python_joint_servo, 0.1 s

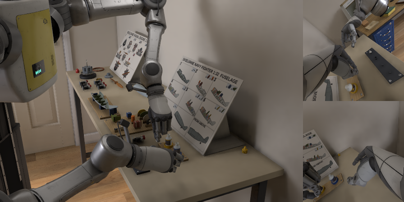R joints 16 46 -62 117 -23 -38 137, 530 -70 76, 25 80 -54, 96 -29 0, 28, tips 14 20 134, 17 82 136, 7 47 80, -11 43 71. L joints 89 50 -130 120 -8 -20 97, 480 64 75, 0 0 -100, -43 90 0, 0, tips 17 -42 134, 18 -59 136, 7 -47 74, -11 -44 65. Torso joints 788. Base. Camera 561 -901 597, -10 92 -37, 100 10 -2
right.servo_j([0.286, 0.810, -1.076, 2.049, -0.396, -0.661, 2.392])
right.gripper.move(0.028)
right.move_thumb(0.014, 0.020, 0.134)
right.move_index(0.017, 0.082, 0.136)
right.move_middle(0.007, 0.047, 0.080)
right.move_ring(-0.011, 0.043, 0.071)
left.servo_j([1.555, 0.871, -2.272, 2.100, -0.143, -0.347, 1.694])
left.gripper.move(0.000)
left.move_thumb(0.017, -0.042, 0.134)
left.move_index(0.018, -0.059, 0.136)
left.move_middle(0.007, -0.047, 0.074)
left.move_ring(-0.011, -0.044, 0.065)
torso.move(0.788)
base.move(0.000, 0.000, 0.000)

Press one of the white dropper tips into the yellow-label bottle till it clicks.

right.servo_j([0.213, 0.582, -1.111, 2.048, -0.568, -0.936, 2.396])
right.move_thumb(0.013, 0.020, 0.134)
right.move_index(0.016, 0.082, 0.136)
right.move_ring(-0.011, 0.044, 0.071)
left.servo_j([1.601, 0.957, -2.287, 2.081, -0.129, -0.255, 1.679])
left.move_thumb(0.018, -0.048, 0.133)
left.move_index(0.019, -0.054, 0.134)
left.move_ring(-0.011, -0.044, 0.066)
